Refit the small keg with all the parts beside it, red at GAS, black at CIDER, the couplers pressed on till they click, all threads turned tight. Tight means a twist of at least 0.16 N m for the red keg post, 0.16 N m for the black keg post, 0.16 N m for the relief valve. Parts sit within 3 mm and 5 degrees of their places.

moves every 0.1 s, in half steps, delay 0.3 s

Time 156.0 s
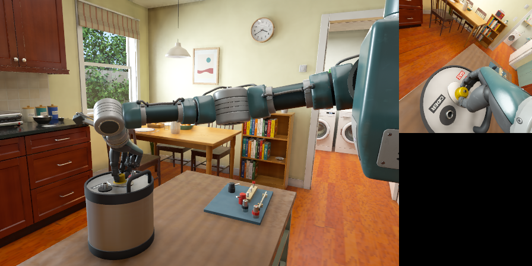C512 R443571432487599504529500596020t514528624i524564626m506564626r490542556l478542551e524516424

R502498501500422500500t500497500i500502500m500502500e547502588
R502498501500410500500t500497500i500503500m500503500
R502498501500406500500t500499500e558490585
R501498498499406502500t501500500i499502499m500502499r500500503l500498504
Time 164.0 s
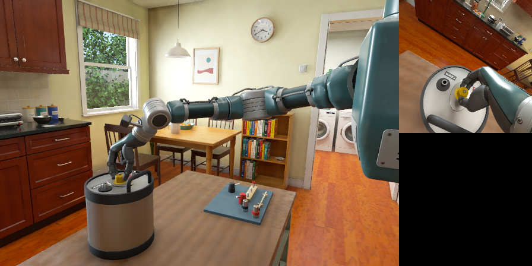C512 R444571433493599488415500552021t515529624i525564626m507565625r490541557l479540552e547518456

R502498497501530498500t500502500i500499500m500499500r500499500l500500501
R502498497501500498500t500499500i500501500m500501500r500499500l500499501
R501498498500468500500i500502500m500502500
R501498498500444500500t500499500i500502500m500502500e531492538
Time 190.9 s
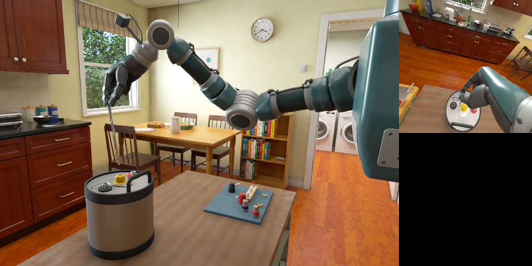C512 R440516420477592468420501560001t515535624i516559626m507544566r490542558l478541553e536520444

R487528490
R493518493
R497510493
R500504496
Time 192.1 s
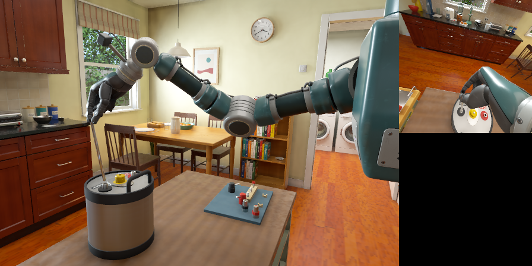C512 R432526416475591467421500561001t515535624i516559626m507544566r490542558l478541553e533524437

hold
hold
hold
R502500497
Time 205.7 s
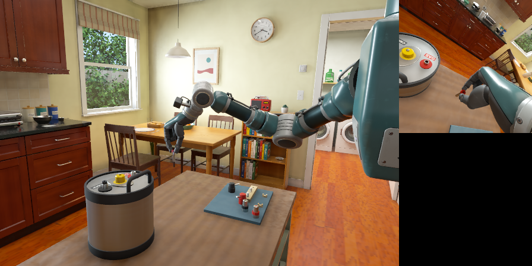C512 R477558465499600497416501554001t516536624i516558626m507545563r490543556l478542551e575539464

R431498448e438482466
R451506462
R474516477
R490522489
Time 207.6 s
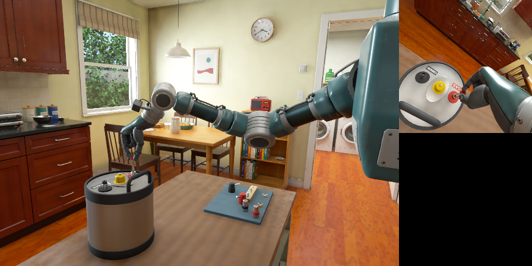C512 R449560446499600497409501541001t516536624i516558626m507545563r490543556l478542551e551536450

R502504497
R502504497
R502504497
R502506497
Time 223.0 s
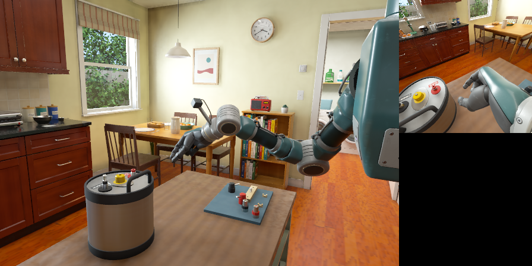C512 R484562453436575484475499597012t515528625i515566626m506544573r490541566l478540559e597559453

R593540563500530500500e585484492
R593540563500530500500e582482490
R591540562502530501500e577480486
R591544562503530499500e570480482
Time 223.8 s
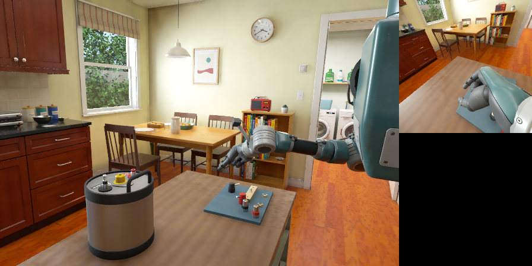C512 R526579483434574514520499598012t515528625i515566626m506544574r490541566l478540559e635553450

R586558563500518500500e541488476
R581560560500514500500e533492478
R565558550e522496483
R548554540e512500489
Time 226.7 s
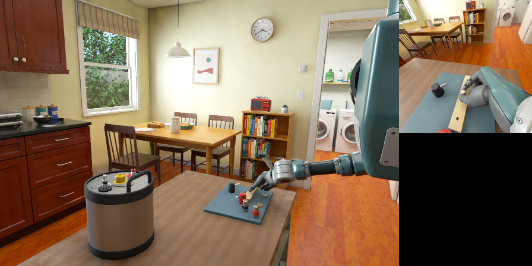C512 R560613514440574530544499590000t515536625i516559626m506544574r490541566l478540559e647553439

hold
R499496497t501510497m500500497r500500497
R499480497m500500497r500500497l500500498e507486511
R496462495502498501500m500500497l500500498e513476517
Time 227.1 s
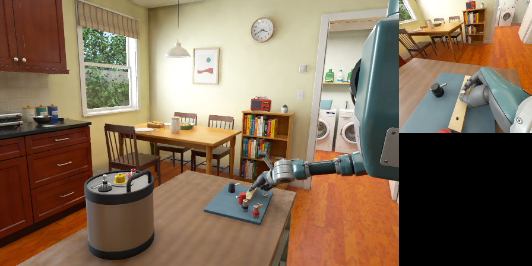C512 R560613514440574529544499590000t515537625i516557625m506544573r490541565l479540558e647553439

R477444484502494501500m500500497r500500497l500501498e508474521
R454434469500490500500e499476525
R430432457500484500500t501510497m500500497r500501497l500501498e488482530
R415434447500480500500e476488535
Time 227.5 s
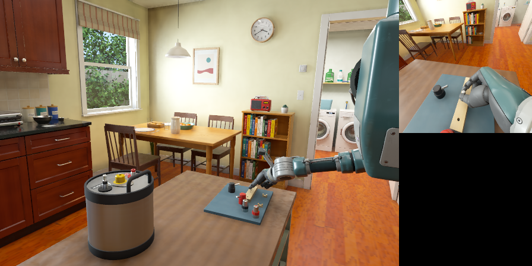C512 R560609514440574529543499590000t515537625i516557626m506544569r490541561l479540555e649550441

R407440442500476500500e467494534
R405444441500474500500m500500497r500501498l500501498e460496534
R403446440500472500500
R403448440500470500500
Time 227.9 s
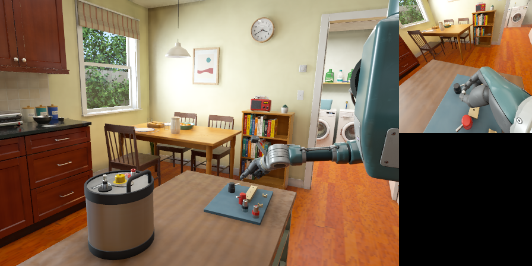C512 R546595505437574523533499594000t515537625i516557626m507544566r490541558l478541553e646547447

R403452440500468500500m500501499r499501499
R403454440500468500500e439504526
R402456439499468502500e433506524
R401458439499468502500
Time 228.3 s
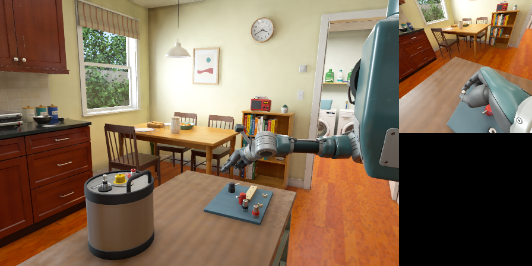C512 R525583492434574510513499599000t515537625i516557626m507544564r490542557l478542551e636548454

R402458439500468500500
R401458439500470500500
R401462436500472500500
R399464435500474500500e404504499
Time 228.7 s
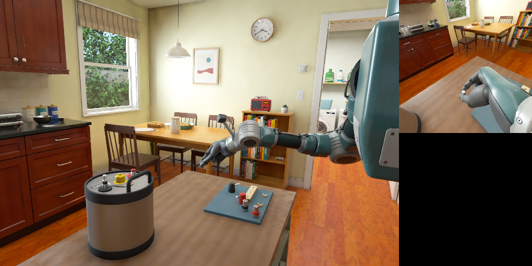C512 R503574479433574493489499599000t515537625i516557626m507545563r490543556l478542551e620551458

R398466437499476502500
R398468437499478502500
R401472436500484500500
R407478437500490500500
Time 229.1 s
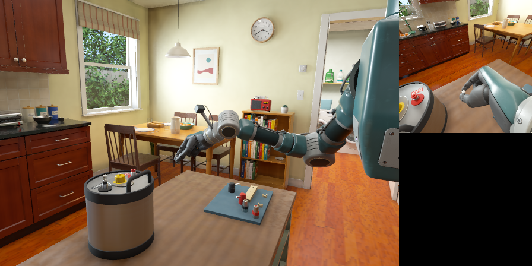C512 R481566465437575479468500595000t515537625i516557626m507545563r490543556l478542551e599553458

R424490448500494500500
R444500461e445496478
R469512478e473500486
R487520490e492506490
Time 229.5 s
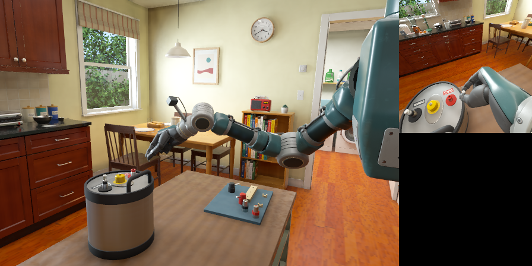C512 R459560451440575471456500590000t515537625i516557626m507545563r490543556l478542551e577553453

R499516494e501506494
hold
hold
R501500498
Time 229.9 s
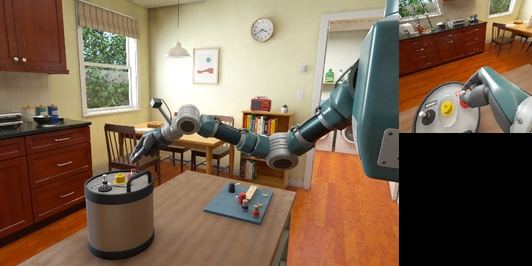C512 R450562446440575470455500589000t515537625i516557626m507545563r490543556l478542551e569553449

hold
hold
hold
hold
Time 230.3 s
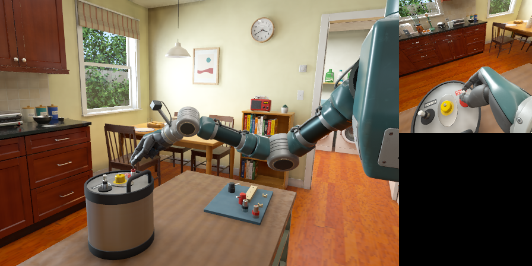C512 R450563446440575470455500589000t515537625i516557626m507545563r490543556l478542551e569554449

hold
R502498497
hold
hold
R500498496
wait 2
R500500496502500501500
R501502494
R503504492503500499500
R501504494503500499500
R500504496
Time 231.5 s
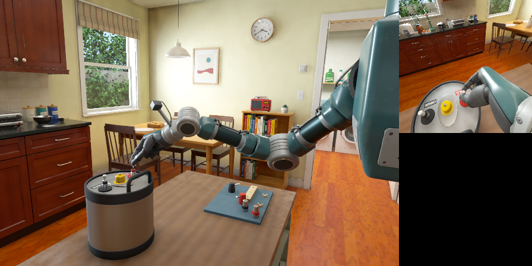C512 R450563446440575471455499590000t515537625i516557626m507545563r490543556l478542551e569554449

R500504496
R502504497
R501504498
R501502498
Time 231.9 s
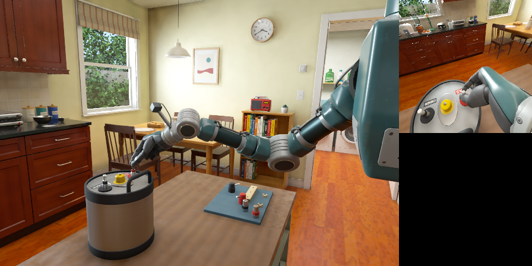C512 R450564445440575472455498589000t515537625i516557626m507545563r490543556l478542551e569554448

R502502497
R502504497
R499504497
R499502497
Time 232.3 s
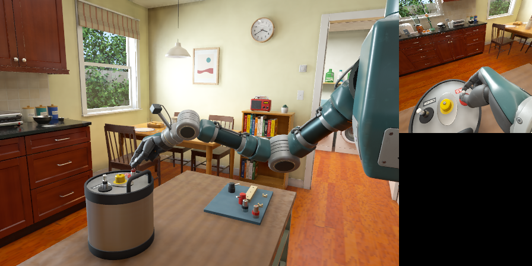C512 R450565445440575472455498589000t515537625i516557626m507545563r490543556l478542551e570555448

hold
hold
Rt501505499i501495499
Rt501500500i500499500
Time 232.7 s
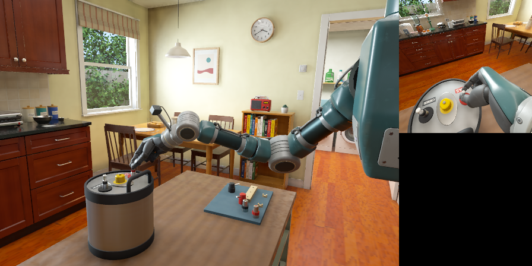C512 R450566445440575472455498589000t515537625i516557626m507545563r490543556l478542551e570555448

R502500497500498500500t500499500i500501500
Rt500498500i500502500
R501500498502498501500t500498500i500502500
R501496498t500497500i500503500
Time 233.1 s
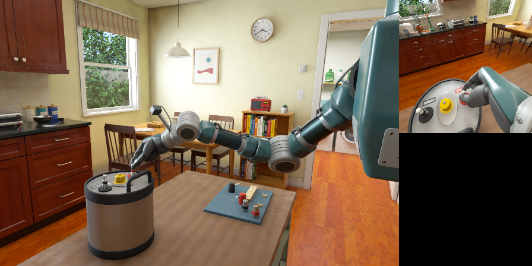C512 R450566445440575472455498589000t515536625i516558626m507545563r490543556l478542551e570555448

R502482497500500500500t500495500i499505500m500498503r500499502l501498502
R500466496500504500500m500499503r500498506l501498503
R500448496m500499507r500499505l501498506
R500434496r500499503l500499505e482474514
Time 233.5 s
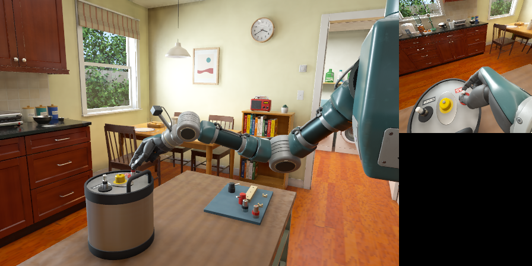C512 R450566445440575471454498589005t515533625i516560626m507545563r490543556l478542551e570555448

R502434497m500500503r500500502
R502446497m500500502r500500502l500500502
R499468497m499500502r500501503l501500502
R499488497r500500502
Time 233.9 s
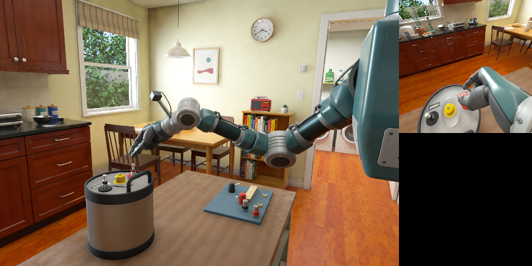C512 R450554445440575472456498590009t515530625i515564626m507544570r490541562l478539557e567552450

Rm500500502r500500502
Rm500500502l500500501
hold
Rt500496501i500506501m500500506
Rt500483502i501519502m499504522r500499501
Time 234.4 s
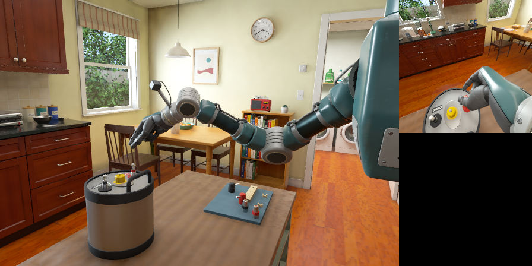C512 R450549445440575472456498590009t515530625i515564626m506543572r490541565l479539559e565549451

Rt500469501i504531501m498526544
Rt500464497i507531498m498549545
Rt500473496i506523496m501558528
Ri505512497m502537508
Rm502519500
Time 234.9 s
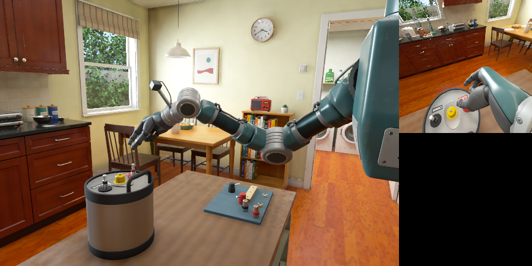C512 R450549445440575472456498590036t515514627i516582628m505547597r490540566l478539560e565549451

hold
hold
R508488498t500507502i500497501m500497500
R518480502501500498500t500513501i500491501m500490500
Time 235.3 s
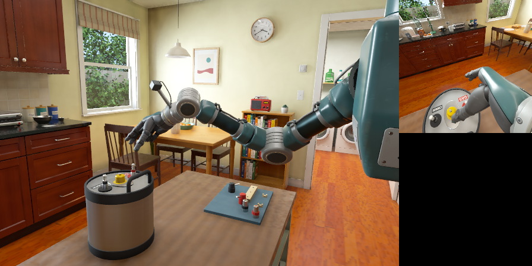C512 R450549445440575472456498590096t515488623i523605625m506603625r490540566l478539560e565549451

R545490511501502494500t500516501i500489501m500488500
R572508521503504492500i500488500m500488500
R595526529505504489500t500510500i500489500m500488500
R609538533505506484500t500512500i500489500m500488500e591500535
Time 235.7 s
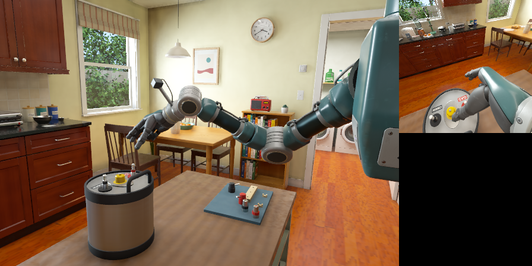C512 R452547445440575472456498590093t515494624i523602625m506602625r490540566l478539560e566548452

R612548532505508480500t500513500i500489500m500488500e594494535
R608552532507508478500t500510500i500489500m500488500
R606554530508510476500t500502500i500495500m500495500
R606556530508510476500t500502500i500495500m500496500
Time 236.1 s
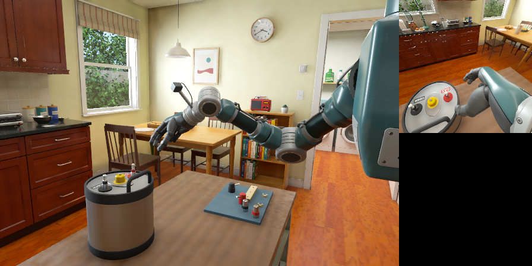C512 R471552452446581477459499591063t515509625i523587626m506586625r490540566l478539560e581549458

R605556532508510476500t501500500i500499500
R605558532508510476500t501505499i500496499m500496499r500500498l500500498
R603560531508510476500t500499500i500499500m500499500r501500500l501500500e583460514
R601562530508510476500t500504500i500497500m500498500r500500499l501500499e579454514
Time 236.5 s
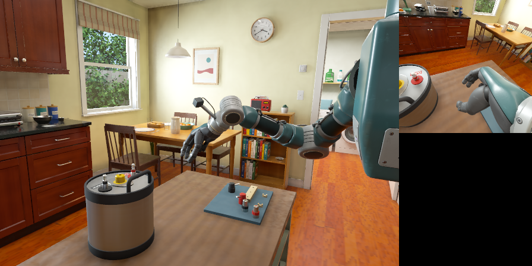C512 R495564460459590485466500594045t515517625i523577626m506576625r490540566l478539560e601547463

R601564530507508478500t499500500i501500500m500501500r500500501l500500501
R600566532505508480500
R599570531505506484500t500499500i500501500m500501500
R592572529505506489500
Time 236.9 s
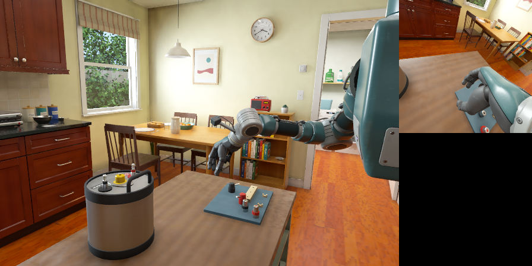C512 R519578468474596492473500596040t515519624i523575625m506574625r490540565l479539559e619540466

R575566523503504492500
R554560515
R529552506
R509544501
